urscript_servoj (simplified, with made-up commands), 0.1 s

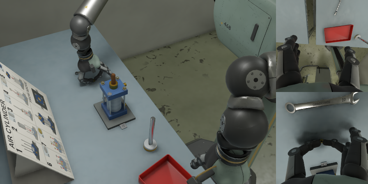R joints 96 44 -127 82 -65 15 -53, 521 -364 7, -17 0 -99, -99 -2 17, 4, tips 0 -12 130, 23 79 145, 0 9 131, -23 79 145. L joints -33 139 32 90 -78 39 -148, 536 400 341, 0 0 -100, 0 -100 0, 126, tips 0 76 145, 23 -74 147, 0 -74 147, -23 -74 147. Torso joints 812. Base. Camera 866 606 996, -35 -60 -72, -88 47 4
right: servoj([1.6814, 0.7639, -2.2233, 1.4308, -1.1393, 0.2621, -0.9297])
right: rq_move(247)
right: set_thumb([0.000, -0.012, 0.130])
right: set_index([0.023, 0.079, 0.145])
right: set_middle([0.000, 0.009, 0.131])
right: set_ring([-0.023, 0.079, 0.145])
left: servoj([-0.5716, 2.4248, 0.5625, 1.5737, -1.3539, 0.6857, -2.5816])
left: rq_move(0)
left: set_thumb([0.000, 0.076, 0.145])
left: set_index([0.023, -0.074, 0.147])
left: set_middle([0.000, -0.074, 0.147])
left: set_ring([-0.023, -0.074, 0.147])
set_torso([0.812])
set_base([0.000, 0.000, 0.0000])

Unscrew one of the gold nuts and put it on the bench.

right: servoj([1.6702, 0.7594, -2.2233, 1.4222, -1.1313, 0.2597, -0.9310])
right: rq_move(255)
right: set_thumb([0.000, -0.007, 0.126])
right: set_index([0.023, 0.080, 0.145])
right: set_middle([0.000, 0.000, 0.126])
set_base([0.000, 0.000, 0.0004])
